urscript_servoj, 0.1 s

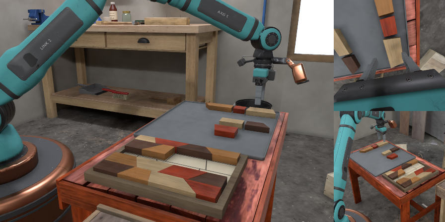R joints -33 42 73 0 65 37, 861 513 632, 0 -1 -100, 7 100 -1, 67. Camera 939 -603 926, -36 88 -30, 93 38 -1
servoj([-0.5718, 0.7328, 1.2715, -0.0082, 1.1371, 0.6410])
rq_move(100)

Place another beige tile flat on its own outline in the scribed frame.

servoj([-0.5819, 0.7682, 1.2363, -0.0058, 1.1307, 0.6514])
